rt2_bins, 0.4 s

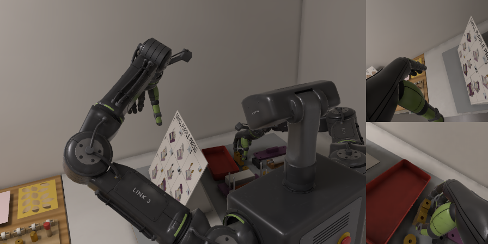R 624 -374 58, 5 22 -97, 97 -25 0, 34, tips 15 13 124, 15 79 125, 7 45 62, -10 42 56, -22 42 51. L 457 117 469, 0 0 -100, -100 0 0, 96, tips 15 12 123, 21 -106 124, 4 -106 125, -13 -107 122, -28 -104 102. Base. Camera -400 550 912, 75 -48 -45, -57 -82 -8

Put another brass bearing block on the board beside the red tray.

0 128 128 122 128 128 128 202 128 116 130 126 140 130 128 128 128 128 128 128 128 128 128 128 128 128 128 128 128 0 128 128 128 128 128 128 128 128 128 128 128 128 128 128 128 128 128 128
